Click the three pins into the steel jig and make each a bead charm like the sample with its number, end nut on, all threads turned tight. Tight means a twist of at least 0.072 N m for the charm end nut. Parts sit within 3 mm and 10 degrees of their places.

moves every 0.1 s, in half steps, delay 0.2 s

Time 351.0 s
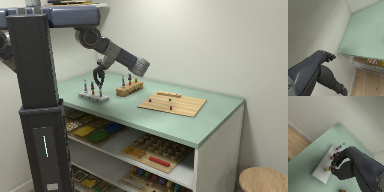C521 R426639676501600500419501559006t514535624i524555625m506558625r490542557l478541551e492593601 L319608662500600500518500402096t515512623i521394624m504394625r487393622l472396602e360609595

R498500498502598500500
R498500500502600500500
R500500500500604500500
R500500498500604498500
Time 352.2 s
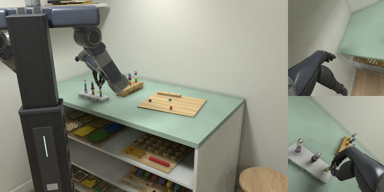C521 R426639676500600500546500589013t514532625i524558626m506561625r490542556l478542551e464615601 L319608662500600500518500402096t515512623i521394624m504394625r487393622l472396602e360608595

R500500498500396500500r500499504l500499504
R500500498500398500500r500500503l500499503e583430502
R502498498500400500500r500500502l501498503
R502498498498404500500t500501500r500500502l501499503
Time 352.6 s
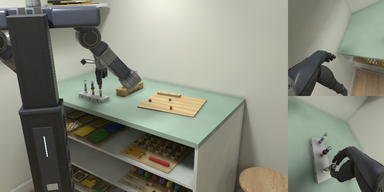C521 R426639676501600500470500595021t515528625i524564626m506565625r490541561l478540555e480608592 L319608662500600500518500402096t515512623i521394624m504394625r487393622l472396602e360609596

R500496500498406502500r500500502
R498496500500402502500r500500502
R498496500500398502500r500500502l500500501
R496496501498398502500r500500502l500500501
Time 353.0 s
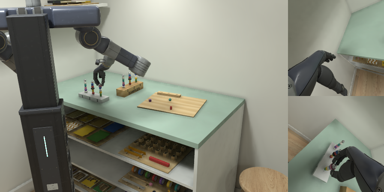C521 R427640676502600500414501551021t515529625i524564626m506565625r490541564l479539558e493592600 L319608662500600500518500402096t515512623i521394624m504394625r487393622l472396602e360608595

R496496501498398500500l500500501
R496498499500396500500
R498498498500396500500t500504500i500497500m500497500e445460591
R498498498500398500500t500506500i500494500m500495500
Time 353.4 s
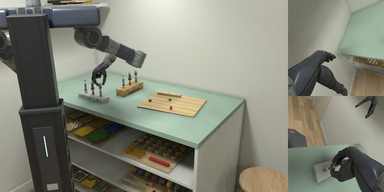C521 R426639676501600500403501475020t515529625i524564626m506565625r490541566l478539559e488585617 L319608662500600500518500402096t515512623i521394624m504394625r487393622l472396602e360609595

R498496498500398500500t500506500m500495500e431460577
R496498499500410498500t500506500i500494500m500495500
R498498498500428498500t500504500i500494500m500495500
R500498498500456500500t500503499i500498499m500499499
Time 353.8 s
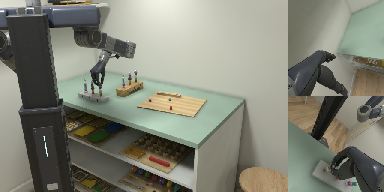C521 R426639677500600500449500414010t515534625i524559626m506560626r490541566l478539559e475577635 L319608662500600500518500402096t515512623i521394624m504394625r487393622l472396602e360608595

R500500498500484500500t500507497i499497498m500498498r500500499
Rt501512496i498496498m500497498r500500497l501501498
Rt501513496i498494498m500495498
Rr500500497l501501497
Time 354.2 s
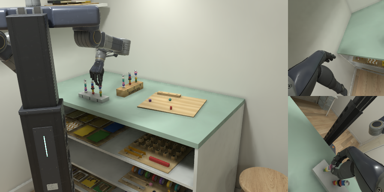C521 R426639677500600500474500404008t515536625i524558625m506559625r490541566l478539559e468574640 L319608662500600500518500402096t515512623i521394624m504394625r487393622l472396602e360608595

R497498496502522500500r500500497
R499498496502550500500l500500498e533510477
R501498496500576500500t501511496r500500497l500500498
R503500495500594500500e562530440
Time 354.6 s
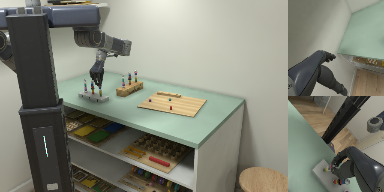C521 R426639677500600501462501407007t515537624i524558626m506559625r490541562l479540556e469575639 L319608662500600500518500402096t515512623i521394624m504394625r487393622l472396602e360608595

R501500496502602500500r500501497l500501498
R501498496502602500500e560536416
R499498496500602502500r500501497l500501498
R499500496500602502500e543534409
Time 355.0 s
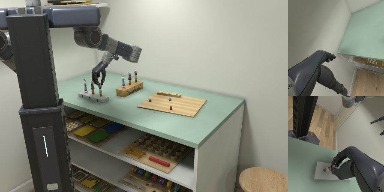C521 R426639676501600501411501455006t515536624i524557625m506559625r490541559l479541554e482581627 L319608662500600500518500402096t515512623i521394624m504394625r487393622l472396602e360609595

R497500494502602500500
R497500494502600500500r499501499l500501499
R497500496502596500500
R497500496500590500500
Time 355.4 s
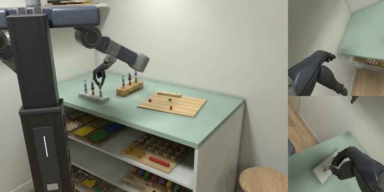C521 R426639676501600500405501531007t515536624i524557625m506559625r490542557l478541552e492588607 L319608662500600500518500402096t515512623i521394624m504394625r487393622l472396602e360608595

R495500497500590500500
R495500497500592500500
R495500497502594500500
R498498498502598498500
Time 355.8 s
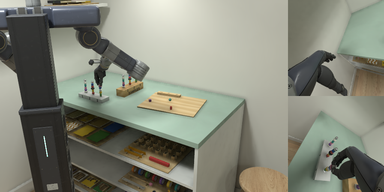C521 R426639676500600500448500585006t514536624i524557625m506559625r489542556l478542551e491596595 L319608662500600500518500402096t515512623i521394624m504394625r487393622l472396602e360608595

R498498498500602498500e415558525
R496500499500604498500
R498500498500600498500t501507498i499496499m500497499e424524562
R497500496500584498500t500502500i500499500m500499500
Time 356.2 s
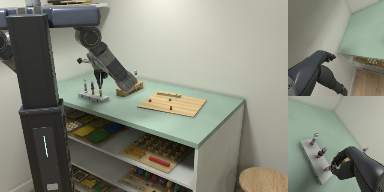C521 R426639676500600501521499598007t514536624i524557625m506559625r489542556l478542551e475611594 L319608662500600500518500402096t515512623i521394624m504394625r487393622l472396602e360608595

R497500496500554498500t500499500i500501500m500501500
R499500496498500498500t500498500i500503500m500502500
R501498496498450498500t501497500i500504500m500504500e534496469
R501498496500418498500t501495500i500506500m500506500r500500501l500500501
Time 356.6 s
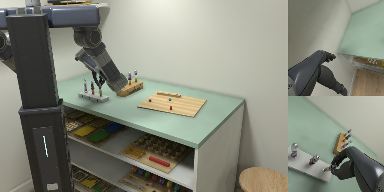C521 R425639676500600501565499576009t514535625i524558626m506560625r489542556l478542551e462614604 L319608662500600500518500402096t515512623i521394624m504394625r487393622l472396602e360609595

R502498498500402500500t501495500m500505500r500500503l501498503e571476449
R502498498500396500500m500502500r500499503l501497504
R502500498500396500500r500498507l500499504
R500500498500400500500m500499500l500500503
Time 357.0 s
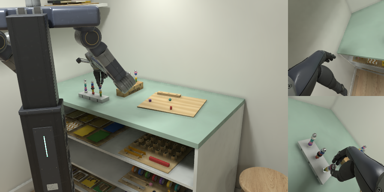C521 R426639676501600500507500600020t515530625i524564626m506566625r490542558l478541553e473612595 L319608662500600500518500402096t515512623i521394624m504394625r487393622l472396602e360608595

R500500500500402500500r500500504l500500503
R502498500498404500500r500500502
R502496500498406500500r500500502
R500496500500404502500l501500501
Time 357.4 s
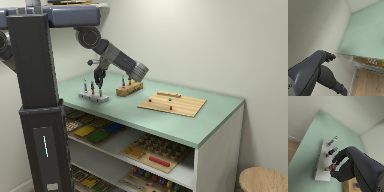C521 R426640676502600500436501577021t515529624i524565626m506565625r490541564l478540558e490598595 L319608662500600500518500402096t515512623i521394624m504394625r487393622l472396602e360608595

R498496502500402502500
R496496501500400502500
R496498499498398500500l500499501
R498498500500396500500e452462598
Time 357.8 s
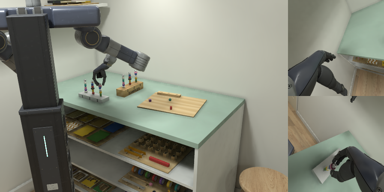C521 R427639676501600501401501514021t515529624i524565626m506565625r490540566l479540559e492587607 L319608662500600500518500402096t515512623i521394624m504394625r487393622l472396602e360608595

R496496501500396500500t500503500i500496500m500498500
R496498499500398498500t500505500i500494500m500495500
R498498498500398498500t500505500i500494500m500495500e429462577
R498498498500410498500t500505500i500493500m500495500
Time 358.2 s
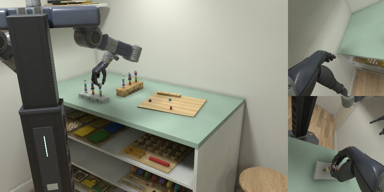C521 R426639677500600501420501439018t515530625i524563626m506564625r490540566l478539560e482580627 L319608662500600500518500402096t515512623i521394624m504394625r487393622l472396602e360609595

R498498498500428500500t500505500i500493500m500495500
R499498496500456500500t500500499i500498499m500495500
R499500496500484498500t500504498i499496498m500499499
R500500498t500509497i499495498m500498498r500500498l501501499
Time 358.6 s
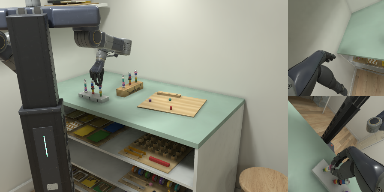C521 R426639677500600500470500404009t515534625i525557627m506558626r490540566l478539560e469574640 L319608662500600500518500402096t515512623i521394624m504394625r487393622l472396602e360609595

Rt500511497r500500497l501501497
hold
R499498496500522500500t501513496i498494498m500495498r500500497l501500497e513500492
R499498496502550500500i498493497r500500497
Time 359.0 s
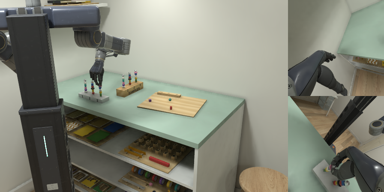C521 R426639677501600500474500404007t515535624i525556626m506558625r490540564l479540558e468574641 L319608662500600500518500402096t515512623i521394624m504394625r487393622l472396602e360609595

R499500496502576502500m499494497l500500498
R499500496500594502500t502513496r500500497l500500498e562530440
R499498496500602500500t503515495i498494498m499493497l500501498
R500498498500602500500t503517494i498493498m500492497r500501497l500501498
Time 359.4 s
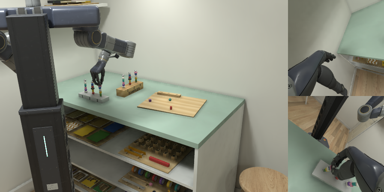C521 R426639676500600501435501424006t514535624i524554625m506558625r490540561l479540555e475577635 L319608662500600500518500402096t515512623i521394624m504394625r487393622l472396602e360609595

R498498498502602502500t503518493i498492497l500501498e554534413
R497500496502602502500m500491496r500501498l500501498
R497500496500600502500r500501498
R499500496500596500500e524518430
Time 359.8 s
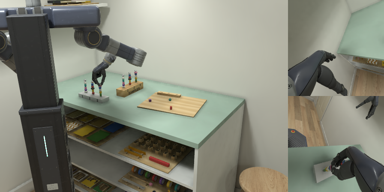C521 R426639676501600501401501483005t515536624i524555626m506558625r490541558l478541552e488584618 L319608662500600500518500402096t515512623i521394624m504394625r487393622l472396602e360609595

R499500496500592500500
R497500496500588500500r500502499
R498500498500586500500
R498500498500590500500
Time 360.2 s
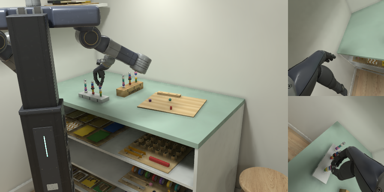C521 R426639676500600500421500561005t515536624i524554625m506558625r490542556l478541551e494589601 L319608662500600500518500402096t515512623i521394624m504394625r487393622l472396602e360608595

R498500498500594500500
R500498500500598500500
R500498500500602498500
R500498498500604498500e413552541
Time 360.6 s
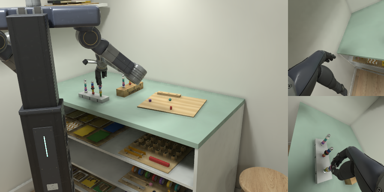C521 R426639676499600500478499597005t515536624i524554625m506558625r490543556l478541551e487600594 L319608662500600500518500402096t515512623i521394624m504394625r487393622l472396602e360608595

R500498498500602498500t503513496i498494498m500493497
R500500498500588498500t501505499i499498499m500497499
R499500496500566498500t500499500i500501500m500501500e455502551
R499498494498512498500t500498500i500502500m500502500
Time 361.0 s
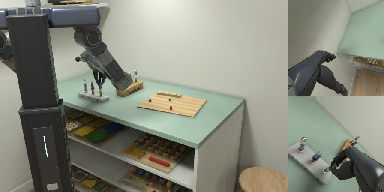C521 R426639677499600501551499586006t515536624i524555625m506558625r490543556l478541551e469612600 L319608662500600500518500402096t515512623i521394624m504394625r487393622l472396602e360609595

R501498496498458498500t501497500i500503500m500503500
R504498497500422498500t500497500i500504500m500504500e553490450
R501498496500404500500t500495500i500508500m500505500r500498504l500500503
R501500496498398500500m500503500l500499503e583458459
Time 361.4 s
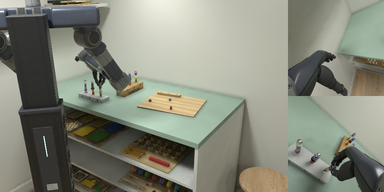C521 R426639676500600500548499588012t515532624i524557625m506561625r490543556l478541551e466613603 L319608662500600500518500402096t515512623i521394624m504394625r487393622l472396602e360609595

R500500498500396500500t500498500r500498507l501498506
R500500498500400500500r500499504l501499503
R500500498498404500500l500500503
R500498498498406502500r500500502l500500502
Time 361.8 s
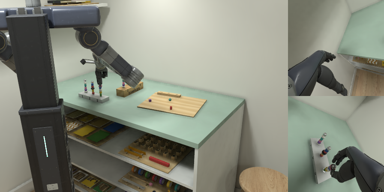C521 R426639676501600500473500596021t514528624i524565625m506565625r490541561l478540556e483604594 L319608662500600500518500402096t515512623i521394624m504394625r487393622l472396602e360609595

R500496498500408502500
R500496500500408502500r500500502
R498496500500406502500r500500502l500500501
R496496501500402502500
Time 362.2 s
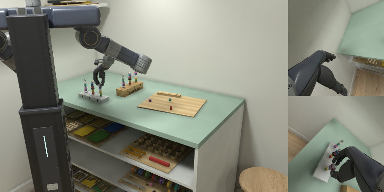C521 R427640676502600500417501555021t514529624i524565625m506565625r490541564l478540558e495589600 L319608662500600500518500402096t515512623i521394624m504394625r487393622l472396602e360609596

R496496501500398500500
R496498501500396500500l501499501e453468594
R496498499500398500500
R498498498500398500500t501505500i499494500m500495500e434464589
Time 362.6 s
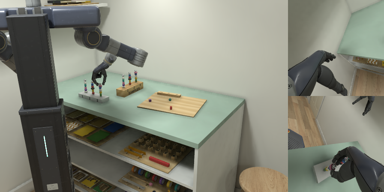C521 R426639676501600501402501482021t514529624i524565625m506565625r490541566l478540559e490584615 L319608662500600500518500402096t515512623i521394624m504394625r487393622l472396602e360609595

R498498498500398498500
R498498498500404498500t500505500i500494500m500495500
R498498498500418498500t500504500i500494500m500495500e439474552
R498498498500444500500t500504500i500494500m500495500
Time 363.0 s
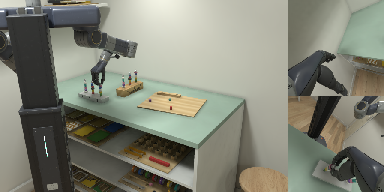C521 R426639677500600501442501418013t515533624i523560626m506561625r490541566l479539560e477576634 L319608662500600500518500402096t515512623i521394624m504394625r487393622l472396602e360608595

R500498498500474500500t500501500i500498499m499500500
Rt500507498i499496498m500498499l500500499
Rt501514495i498494497m500496497r500500497l500500497
Rm500495497l501500497
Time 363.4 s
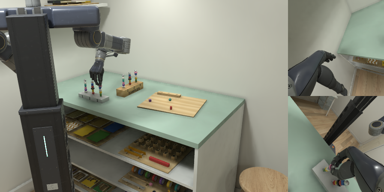C521 R426639677500600500474500403009t515533625i524557626m506558625r490541566l479539560e468573641 L319608662500600500518500402096t515512623i521394624m504394625r487393622l472396602e360609595

Rt501513496i498492498m500494498r500500497
R497498496500518500500r500500497l501501497
R497500496500546500500
R499500496502574500500m499494497r500500497l500500498e549518462
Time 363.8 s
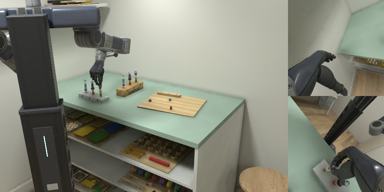C521 R426639677500600500474500404007t515536624i524557626m506558625r490540563l479539557e468573641 L319608662500600500518500402096t515512623i521394624m504394625r487393622l472396602e360609595

R501502494502594500500l500500498
R501502496500592500500t501507498i500497499m500497499r500500499l500500499e561530434
R500500498500580500500t501500500i500501500m501501501r500500501l500500501
R498500498500536500500t501498500i500502500m501502500
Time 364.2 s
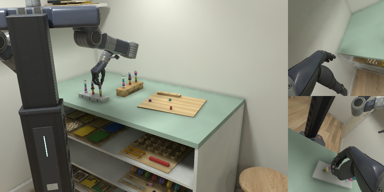C521 R426639676501600500423501436006t513535624i523555626m506557625r491540560l479540554e478577632 L319608662500600500518500402096t515512623i521394624m504394625r487393622l472396602e360609595

R498500498500476500500t501497500i500504500m500503500
R498500500500430500500t501497500i500504500m500504500e456472555
R498500500500408500500t501497500i500506500r500500504l500500503
R498498500500408500500t501506500i500494500m499500500r499500505l500500505
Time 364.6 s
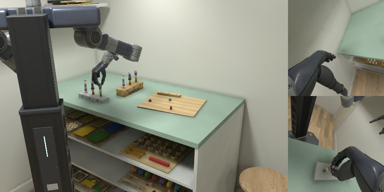C521 R426639676501600500419501442012t514532624i524558626m507560625r491540561l479539555e482580627 L319608662500600500518500402096t515512623i521394624m504394625r487393622l472396602e360609595

R498496498500420500500i500494500m499500500e442474547
R499496496500448500500i500492499l500500502
R499498496500478498500t501504498i499495498m500498499
Rt502511496i498493497m500495498r500500498l500500498
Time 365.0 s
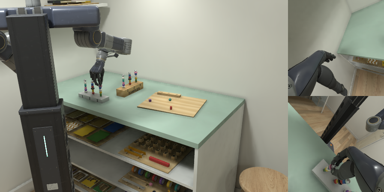C521 R426639677500600500469500405011t515534625i525558627m506561625r490540566l479539560e470574640 L319608662500600500518500402096t515512623i521394624m504394625r487393622l472396602e360609595

Rt502517494i498492497m500492497r500500497l501500497
Rt502511497i498494498m500497499
Rt502511497i498493498m500497499r500500497l501501497
Rt502512496m500496498r500500497
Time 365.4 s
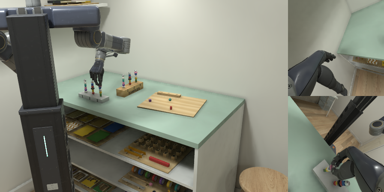C521 R426639677501600500474500403006t514536624i524556626m506559624r490540563l479539557e468573641 L319608662500600500518500402096t515512623i521394624m504394625r487393622l472396602e360609595

R495498497l500500498
Rr500501497l500500498
Ri498492497l500500498
hold
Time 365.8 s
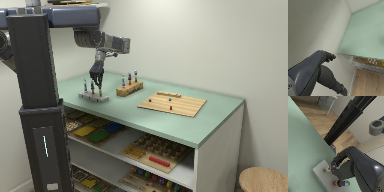C521 R426639676501600500474500403006t514536624i524556626m506559624r490540560l479540555e468573641 L319608662500600500518500402096t515512623i521394624m504394625r487393622l472396602e360609595

Rr500501498l500501498
Rt502509497i499495498m500497499
Rt500503499i500498499m500499499r500499500l500500501
Rt500499500i500501500m500501500r500499501
Rt500498500i500502500m500502500
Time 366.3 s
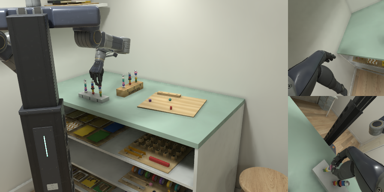C521 R426639677501600500474500403007t514536624i524556626m506560624r490541557l478541552e467573641 L319608662500600500518500402096t515512623i521394624m504394625r487393622l472396602e360609595

Rt500497500i500504500m500504500
Rt500496500i500505500m500505500r500500501
R500498498t501495500i499508500r500500503l501499502
Rt501497500i499505500m500501501r500500504l501498503
Rr500500504
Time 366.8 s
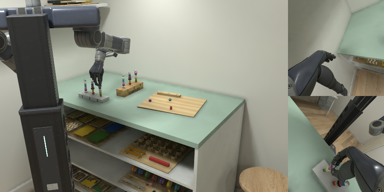C521 R426639676501600500474500403015t514532624i524560626m506564624r490541559l478540554e467573641 L319608662500600500518500402096t515512623i521394624m504394625r487393622l472396602e360609595

Rr500500504l501499502
Rr500500502l500500502
R495498497r500500502
R493496497t500504500i500493499m500495500r500500502l500501502
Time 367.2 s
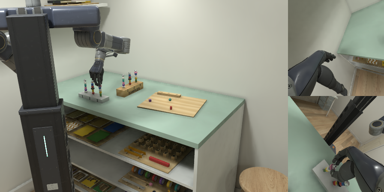C521 R426639677501600500474500403021t515529624i523565626m506565625r490540563l479538557e467573641 L319608662500600500518500402096t515512623i521394624m504394625r487393622l472396602e360609595

R493498497
Rt500504500i500494500m500495500
Rt500504500i500495500m500495500
R500498498t500499500i500501500m500495500
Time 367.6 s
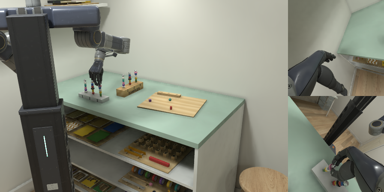C521 R425639676501600500474500403014t515532624i523560625m506561625r490540566l479539559e467573641 L319608662500600500518500402096t515512623i521394624m504394625r487393622l472396602e360609595

Rm500495500
Rm500494500
Rt500504499i500497499m500498499
Rt501509498i500495499m500498498r500500498l500500499
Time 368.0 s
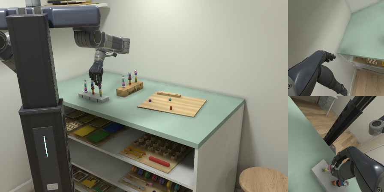C521 R425639677501600500474500403011t515532624i524560626m506555626r490540566l479539559e467573641 L319608662500600500518500402096t515512623i521394624m504394625r487393622l472396602e360609595

Rr500500497l500500498
Rt501508498i499495499m500499499l500500497
Rt501508498i498493498m500498499r500500497
Rt501509498i498492498m500497499r500500497l501501498
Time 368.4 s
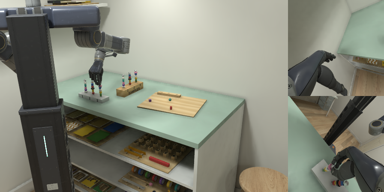C521 R425639677501600500474500403006t515534624i524559626m506553624r490540565l479539558e467573641 L319608662500600500518500402096t515512623i521394624m504394625r487393622l472396602e360609595

Rt501511497r500500497l501501498
Rt502513496i499491497m500497499r500500497l501501498
Rt502514496i498489497m500497499l500500498
Rt502514495i498488496r500501497l500500498
